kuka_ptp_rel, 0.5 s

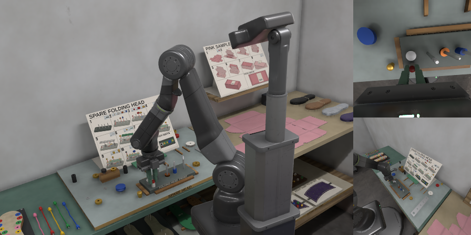R joints -45 32 111 0 37 34, 362 213 872, 0 0 -100, 19 -98 0, 15. Torso joints 439. Base. Camera -875 551 1699, 86 -33 -39, -38 -92 -7

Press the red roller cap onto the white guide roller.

PTP_REL {A1 0.00, A2 -0.03, A3 0.00, A4 -0.06, A5 0.05, A6 0.09}
GRIP(29.5)
